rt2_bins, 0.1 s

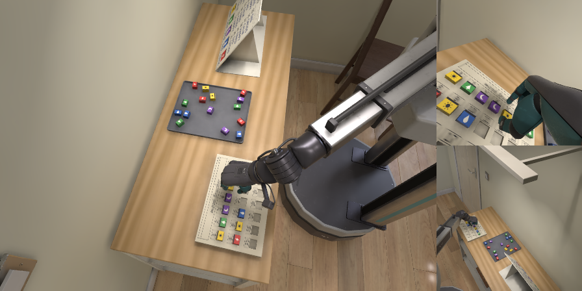R 534 489 71, 0 -1 -100, 100 8 0, 13, tips 15 25 122, 15 70 123, 6 36 87, -9 31 78, -19 32 70. Base. Camera 496 779 855, 14 -47 -87, -95 -31 1

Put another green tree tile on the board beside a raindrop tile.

0 141 116 128 130 129 127 231 127 122 131 127 134 129 128 130 130 129 129 131 128 128 131 128 128 128
